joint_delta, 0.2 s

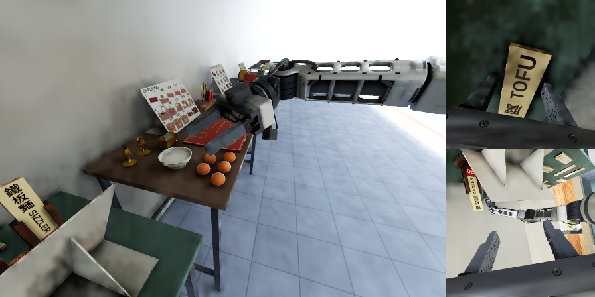R joints 116 44 -112 95 -4 64 97, 401 -40 358, -32 87 -37, -94 -34 0, 66. L joints 81 68 -112 44 -58 61 119, 444 609 17, 18 -10 -98, 48 88 0, 66. Torso joints 352. Base. Camera 128 -19 499, 84 -18 -51, -21 -98 0

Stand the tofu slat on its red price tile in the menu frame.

L499499500500500499500500 B500500500
